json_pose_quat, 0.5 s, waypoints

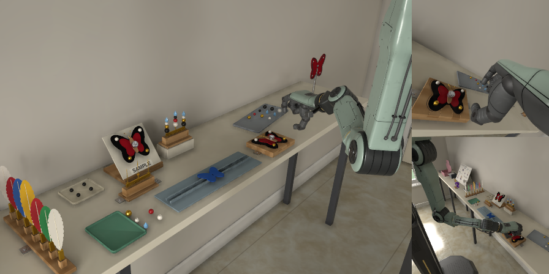R 506 -323 112, 42 -16 -89, 85 -28 45, 38, tips 20 17 138, 20 96 140, 8 52 90, -13 48 79. Base. Camera -185 848 694, 62 -65 -45, -71 -70 3
{"arm": {"position": [0.506, -0.323, 0.112], "rotation": [0.193, 0.789, 0.569, 0.126], "gripper": 0.038, "thumb": [0.020, 0.017, 0.138], "index": [0.020, 0.096, 0.140], "middle": [0.008, 0.052, 0.090], "ring": [-0.013, 0.048, 0.079]}, "base": [0.000, 0.000, 0.000]}

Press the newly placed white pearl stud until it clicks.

{"arm": {"position": [0.467, -0.369, 0.131], "rotation": [0.286, 0.794, 0.505, 0.182], "middle": [0.008, 0.053, 0.090], "ring": [-0.013, 0.048, 0.080]}}
